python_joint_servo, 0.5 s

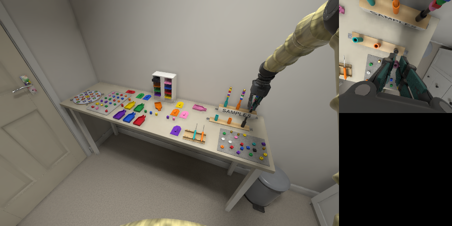R joints 133 7 -11 78 5 -54 -1, 871 -395 986, 0 0 -100, -25 -97 0, 14. Torso joints 594. Camera 136 12 1455, 78 11 -62, 14 -99 0
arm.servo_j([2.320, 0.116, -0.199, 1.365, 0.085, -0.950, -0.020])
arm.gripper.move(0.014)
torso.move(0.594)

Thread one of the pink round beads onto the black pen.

arm.servo_j([2.303, 0.120, -0.196, 1.365, 0.085, -0.933, -0.022])
arm.gripper.move(0.000)
